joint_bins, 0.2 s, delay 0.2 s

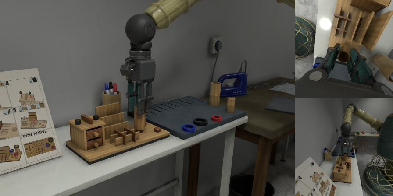R joints 120 8 61 105 -65 -62 0, 619 153 101, 1 -1 -100, 99 -12 1, 32. Torso joints 411. Camera 21 766 377, 65 -71 -28, -73 -68 2

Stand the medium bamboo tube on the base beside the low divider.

128 128 128 128 127 129 127 51 128
